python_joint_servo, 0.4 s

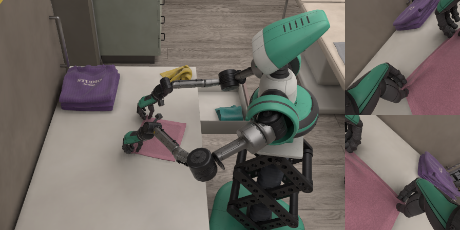R joints 49 14 -42 75 22 -67 24, 628 -64 818, -1 -1 -100, 98 21 -1, 9, tips 15 32 125, 22 55 126, 4 57 126, -13 57 122, -28 57 109. L joints 71 42 -82 86 45 -50 47, 615 158 817, 3 -1 -100, -99 17 -3, 10, tips 15 -31 125, 21 -57 126, 4 -55 126, -13 -56 122, -28 -58 109. Torso joints 254. Base. Camera 134 1310 2139, 19 -72 -67, -97 -26 1
right.servo_j([0.855, 0.245, -0.731, 1.313, 0.379, -1.174, 0.425])
right.gripper.move(0.009)
right.move_thumb(0.015, 0.032, 0.125)
right.move_index(0.022, 0.055, 0.126)
right.move_middle(0.004, 0.057, 0.126)
right.move_ring(-0.013, 0.057, 0.122)
right.move_little(-0.028, 0.057, 0.109)
left.servo_j([1.247, 0.732, -1.430, 1.492, 0.785, -0.867, 0.812])
left.gripper.move(0.010)
left.move_thumb(0.015, -0.031, 0.125)
left.move_index(0.021, -0.057, 0.126)
left.move_middle(0.004, -0.055, 0.126)
left.move_ring(-0.013, -0.056, 0.122)
left.move_little(-0.028, -0.058, 0.109)
torso.move(0.254)
base.move(0.000, 0.000, 0.000)

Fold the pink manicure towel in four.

right.servo_j([0.842, 0.253, -0.732, 1.325, 0.376, -1.177, 0.428])
right.gripper.move(0.000)
right.move_thumb(0.015, 0.038, 0.124)
right.move_index(0.021, 0.048, 0.125)
right.move_middle(0.004, 0.049, 0.125)
right.move_ring(-0.013, 0.049, 0.122)
right.move_little(-0.028, 0.050, 0.109)
left.servo_j([1.238, 0.743, -1.432, 1.506, 0.777, -0.868, 0.821])
left.gripper.move(0.001)
left.move_thumb(0.015, -0.037, 0.124)
left.move_index(0.021, -0.049, 0.125)
left.move_middle(0.004, -0.048, 0.125)
left.move_ring(-0.013, -0.047, 0.122)
left.move_little(-0.028, -0.050, 0.109)
